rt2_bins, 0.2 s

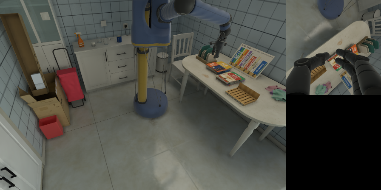R 546 -466 1145, 12 39 -91, 15 90 40, 17, tips 0 -23 176, 15 17 178, -15 17 178. Base. Camera -90 -1807 1754, -2 77 -64, 100 3 1

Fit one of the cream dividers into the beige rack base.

0 130 133 111 144 124 125 246 128 135 125 128 122 126 128 122 126 128 128 128
